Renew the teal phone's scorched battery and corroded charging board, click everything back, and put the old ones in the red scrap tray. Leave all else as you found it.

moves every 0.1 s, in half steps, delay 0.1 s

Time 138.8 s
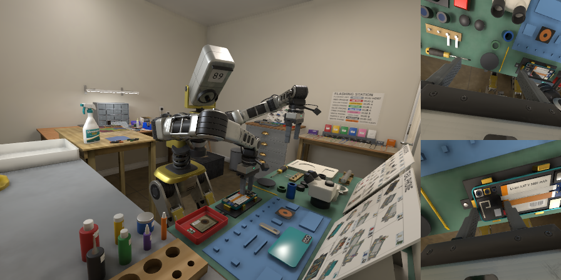C512 R539600448500600500432500427051e497521395 L592545474500600500434500425110e590507544

R500498500
R500496500
R500496500
R500498500
R500498500500500500463
hold
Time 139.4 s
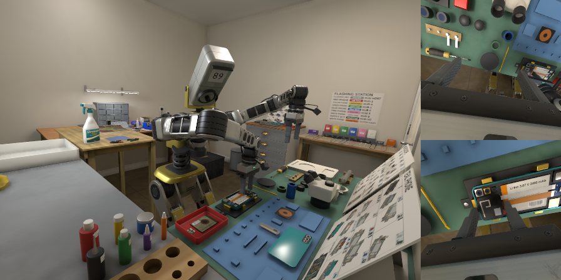C512 R539599448500600500432500427046e496521395 L592545474500600500434500425110e590507544

R500500500
hold
R500502500
R500508500
R500512500
R500514500
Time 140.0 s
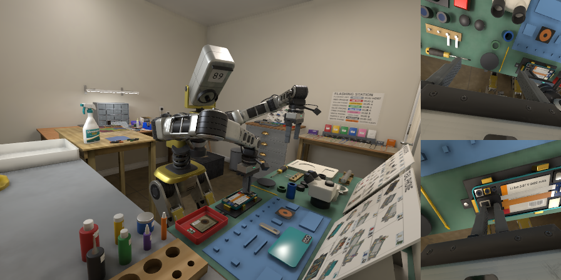C512 R539600448500600500432500427014e497521395 L592545474500600500434500425110e590507544

R500518500
R500518500
hold
hold
R500508500
R502498496
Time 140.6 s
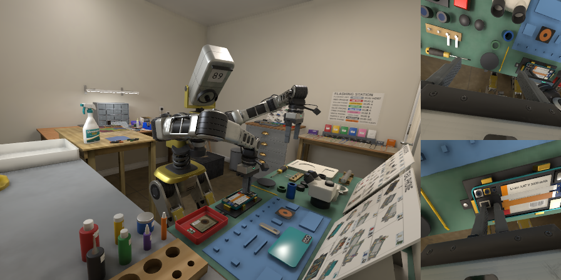C512 R539600448500600500431500427014e497521395 L592545474500600500434500425110e590507544

R506486474
R511478447501502498519
R512482423
R516492407500500500500
R520498400
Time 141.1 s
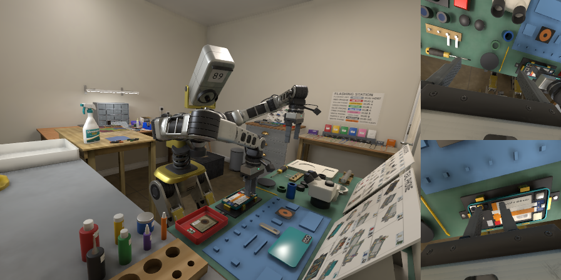C512 R542596432500600500431501428033e488521388 L592545474500600500434500425110e590507544

R520500400
R517500401e471502483
R517500401
R518504404
R516514412
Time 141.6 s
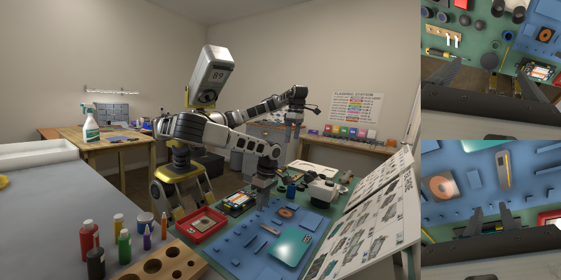C512 R547597405500600501431501427033e481523383 L592545474500600500434500425110e590507544

R512528432
R509538455
R505526478
hold
R500500500
